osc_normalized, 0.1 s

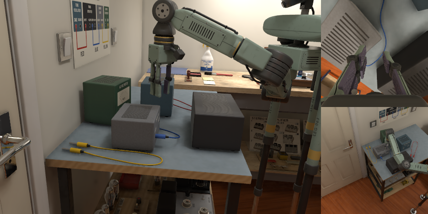R 757 102 165, 1 -2 -100, -90 -45 0, 35. Base. Camera 987 935 386, -25 -92 -31, -97 25 4

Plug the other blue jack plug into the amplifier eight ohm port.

[0.020, -0.146, 0.044, 0.003, 0.000, -0.136, 0.42, 0.000, 0.000, 0.000]
